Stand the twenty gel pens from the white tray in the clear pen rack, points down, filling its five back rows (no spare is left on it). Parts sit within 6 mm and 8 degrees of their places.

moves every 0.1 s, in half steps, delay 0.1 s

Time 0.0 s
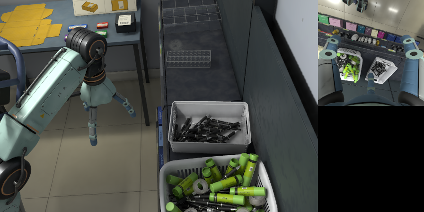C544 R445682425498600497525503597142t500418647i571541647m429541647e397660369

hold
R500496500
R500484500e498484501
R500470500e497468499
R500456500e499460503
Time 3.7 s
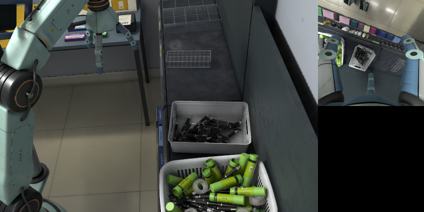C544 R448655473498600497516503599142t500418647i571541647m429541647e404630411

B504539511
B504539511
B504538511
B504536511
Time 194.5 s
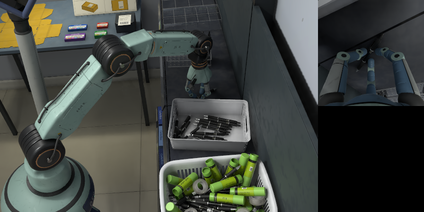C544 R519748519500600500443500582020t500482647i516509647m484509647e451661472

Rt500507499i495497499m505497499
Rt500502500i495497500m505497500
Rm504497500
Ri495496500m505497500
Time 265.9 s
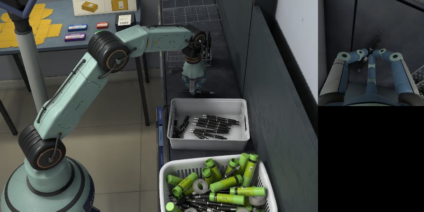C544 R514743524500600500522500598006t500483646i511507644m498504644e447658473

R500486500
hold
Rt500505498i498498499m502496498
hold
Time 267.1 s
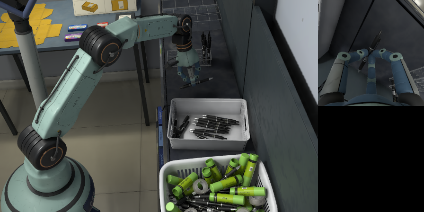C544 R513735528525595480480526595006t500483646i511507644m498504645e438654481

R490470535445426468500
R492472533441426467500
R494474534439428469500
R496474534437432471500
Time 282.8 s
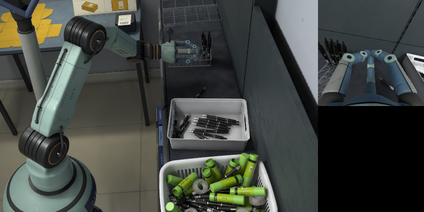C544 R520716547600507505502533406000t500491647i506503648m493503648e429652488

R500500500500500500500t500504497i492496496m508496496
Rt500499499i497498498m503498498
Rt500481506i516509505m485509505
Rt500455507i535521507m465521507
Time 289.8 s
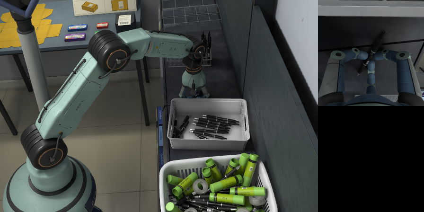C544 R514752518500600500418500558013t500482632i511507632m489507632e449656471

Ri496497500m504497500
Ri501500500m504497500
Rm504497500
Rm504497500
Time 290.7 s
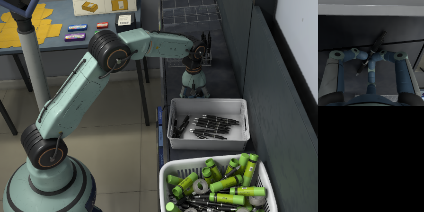C544 R514753517500600500418500558006t500483632i507505631m494505631e449656471

Ri493495495
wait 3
R500500500
R500492500
R500470500
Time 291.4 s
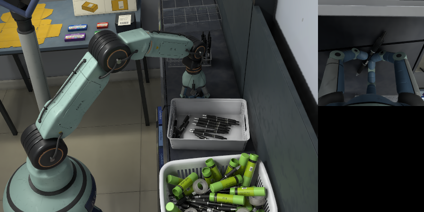C544 R514753517500600500418500558005t500483632i507505631m494505631e449656471

R500442502
R500416502
R500400500
R500392500
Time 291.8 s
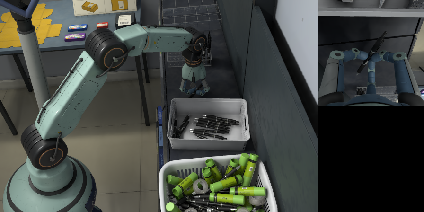C544 R514738518500600500418500558005t500483632i507505631m494505631e445652469

R502394500
R500410500
R500438500
R500464500
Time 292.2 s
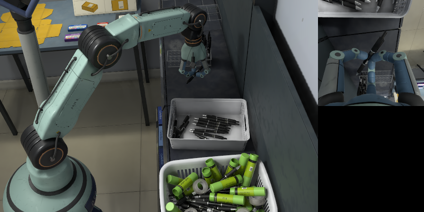C544 R514717518500600500418500558005t500483632i507505631m494505631e443649468

hold
hold
hold
hold
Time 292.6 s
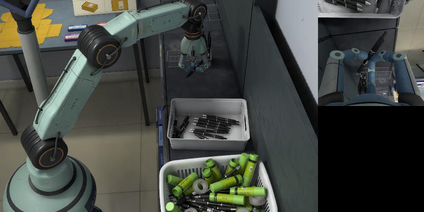C544 R514715518500600500418500558005t500483632i507505631m494505631e443649468

R499502506495494493500
R501502512487488489500
R500504520476480479500
R501506526467472470500
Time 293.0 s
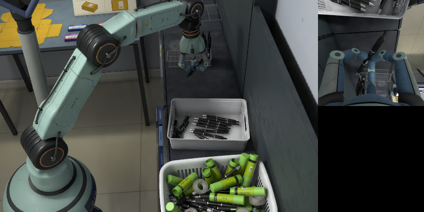C544 R514715519509599491414512550005t500483632i507505631m494505631e441649471

R502506536458462463500
R503504545452456459500
R505504547448452456500
R505504547446450456500
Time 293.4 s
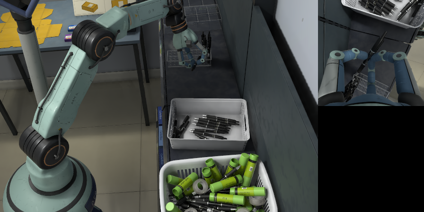C544 R516716527543584466413548511005t500483632i507505631m494505631e435651482

R503502545446448456500
R503504545446446458500
R505504545446444460500
R507504545446444460500
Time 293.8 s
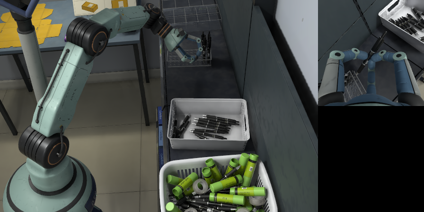C544 R519715536578550463438565457005t500483632i507505631m494505631e430653489

R507504545446442462500
R507504545445440464500
R509504545447438464500
R511504547449438466500
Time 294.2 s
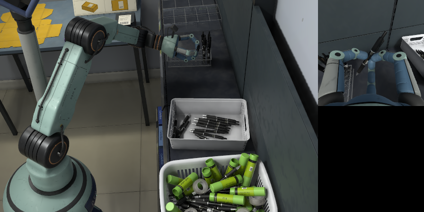C544 R521715547598515490484549414005t500483632i507505631m494505631e429654491

R511504549453438467500
R509506549455438467500
R508508543461444472500
R506508535468452477500
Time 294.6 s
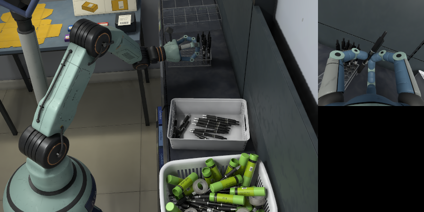C544 R523716559595496532532515406005t500483632i507505631m494505631e434655488

R504506523478466484500
R502502514487478489500
R503500506494488495500
R504500502498496498500
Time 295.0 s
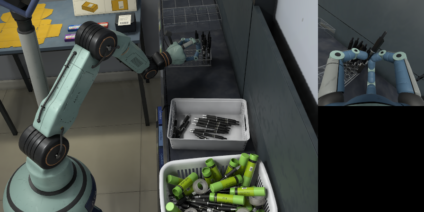C544 R523717563587493549549501413005t500483632i507505631m494505631e437656485

hold
R500498500500500500500
R502500500
R508502503
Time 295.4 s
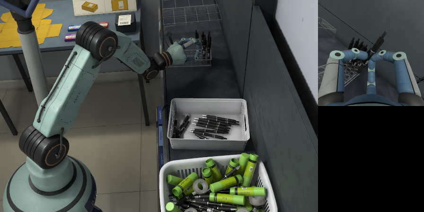C544 R523717564587493549550501413005t500483632i507505631m494505631e438656485

R515506508
R523510512500500498500
R528514517
R523522514
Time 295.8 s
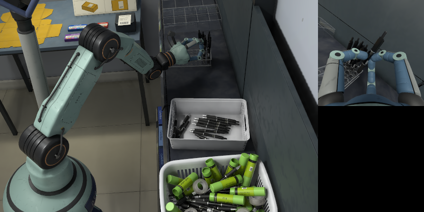C544 R528719566587492549549500413005t500483632i507505631m494505631e440660487

R513526509
R508528505
R504528502
R504526500498500504500
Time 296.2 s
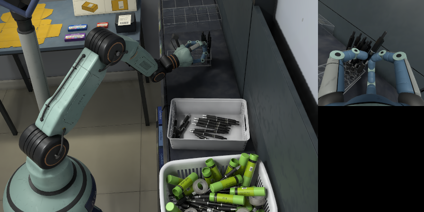C544 R530725568587492549550500413005t500483632i507505631m494505631e443665490

R504520500497500508500
R504518502495500510500
R504516502495500508500
R502514500
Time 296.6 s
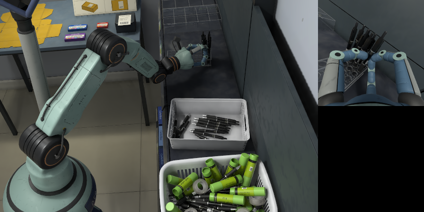C544 R531729568587498550550501413005t500483632i507505631m494505631e443665490

R500510500
R500506500500500502500
hold
hold
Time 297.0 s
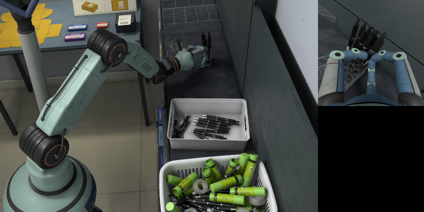C544 R531731568587500549549501413005t500483632i507505631m494505631e443666490

hold
Rt500505497i498498497m503497496
Rt500500499i505502500m494502500
Rt500497500i510505501m489505501
Ri511505503m488505502
Rt500497501i510504503m490504502
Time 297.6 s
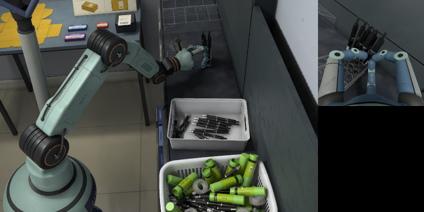C544 R531731568587500549549501413015t500481632i512508631m488507631e443666490

Rt500499501i504502501m496502501
hold
hold
R496500498i499500500
R490498495
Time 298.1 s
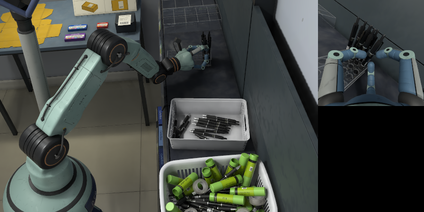C544 R531731568587500549549501413025t500480633i518510633m482510633e443666490

R479496486502502502500
R470494477508504505500
R467490466523510514500
R470488457541518527500
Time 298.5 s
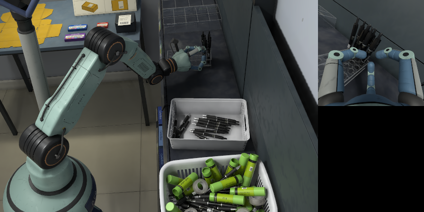C544 R526730564588500548548506412025t500480633i517510633m482510633e440661489

R477488447560528537500
R488490440576538542500
R494492439588544542500
R496490439593546538500
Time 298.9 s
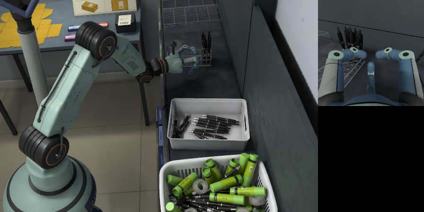C544 R522727552596506529520558421024t500480633i517510633m482510633e435655487

R496492445587544531500
R497494453574538524500
R499496468553528516500
R500498482533520508500
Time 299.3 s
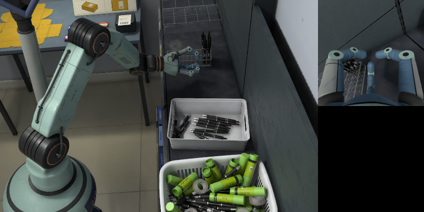C544 R521726540599515507487594468024t500480633i517510633m482510633e432651485

R499500492516510504500
hold
hold
hold
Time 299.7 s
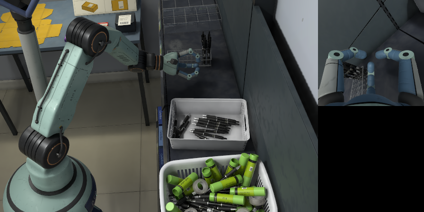C544 R521726538598517502483596479024t500480633i517510633m482510633e431651485

R500500500t500498502i502501502m498501502
Rt500485511i514507511m487507511
Rt500464516i533519516m468519516
Rt500447512i546527512m454527512
Rt500455503i541524503m459524503
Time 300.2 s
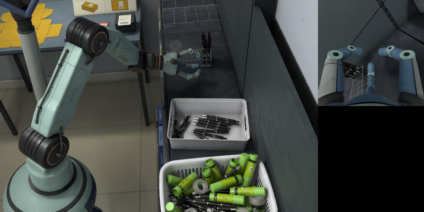C544 R521726538598517502483596479070t500457647i537521647m463521647e431651485

Rt500471497
Rm489506497
Ri504502499
hold
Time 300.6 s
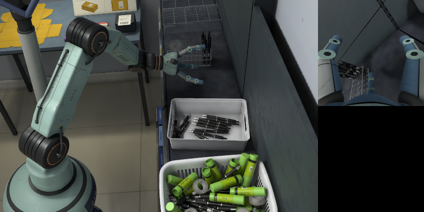C544 R521726538598517502484596479142t500419647i570541647m430541647e431651485

hold
R500498496508506501500t500513500i489494500m511494500
R501496488518512504500
R500494480534518506500t500512500i490494500m510494500
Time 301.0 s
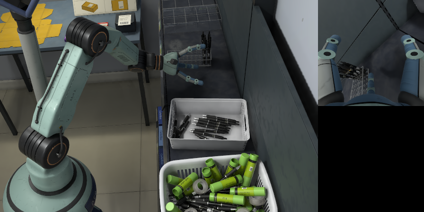C544 R521726537598518500482597484135t500425647i565538647m435538647e431651485

R499492472548526507500t500507500i491495500m509495500
R500488464560534506500t500505500i490494500m510494500
R498488460568542507500t500505500i490494500m510494500
R498488458570546505500t500505500i491494500m509495500
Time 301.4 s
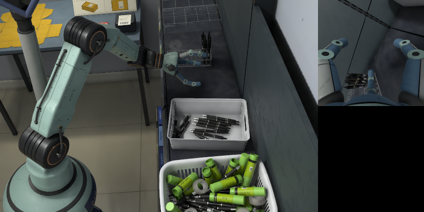C544 R521724530596524488479595525109t500435647i553531647m447531647e430649483

R498488458570546503500t500507500i490494500m510494500
R498490458570546501500t500508500i490494500m510494500
R498490458568548499500t500509500i490494500m510494500
R498490458567552497500t500509500i490494500m510494500
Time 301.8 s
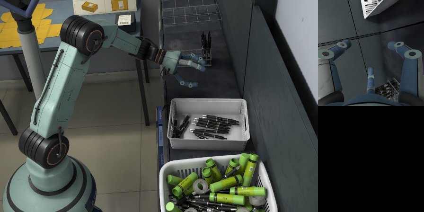C544 R520723520589537472496566575086t500443647i542524647m458524647e429646479

R500490460567554497500t500508500i490494500m510494500
R500492460565554495500t500508500i489494500m511494500
R500492458563556493500t500511500i489494500m511494500
R500492458561558492500t500512500i489494500m511494500
